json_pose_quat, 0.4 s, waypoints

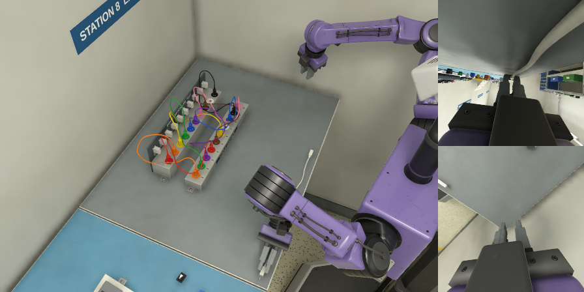R 517 -319 232, 15 -23 -96, 93 -30 22, 21. L 281 309 18, -16 80 -58, -98 -20 0, 11. Base. Camera 100 775 1149, 39 -52 -76, -80 -60 0
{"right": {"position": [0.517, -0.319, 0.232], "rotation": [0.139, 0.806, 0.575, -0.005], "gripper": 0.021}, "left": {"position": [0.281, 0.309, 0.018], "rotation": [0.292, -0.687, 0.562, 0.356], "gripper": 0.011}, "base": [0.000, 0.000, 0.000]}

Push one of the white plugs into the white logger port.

{"right": {"position": [0.518, -0.319, 0.232], "rotation": [0.139, 0.806, 0.575, -0.006]}, "left": {"position": [0.283, 0.308, 0.022], "rotation": [0.293, -0.685, 0.564, 0.356], "gripper": 0.000}}
